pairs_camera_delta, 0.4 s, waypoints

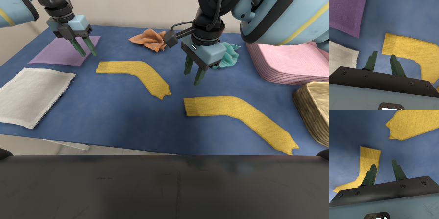R 92 -112 367, -1 47 88, -49 -77 41, 44. L -322 -240 463, 2 48 88, 100 -2 -1, 38. Base. Head 0 61. Camera 376, 0 -48 -88

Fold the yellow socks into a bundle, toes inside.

R: position x=-100 y=+20 z=+50 rotation rx=+0.8 ry=-3.5 rz=-4.5 grip=-4 | L: position x=+1 y=+3 z=+32 rotation rx=-0.1 ry=+0.7 rz=-1.0 | base forward=+0 left=+0 turn_left=+0.0
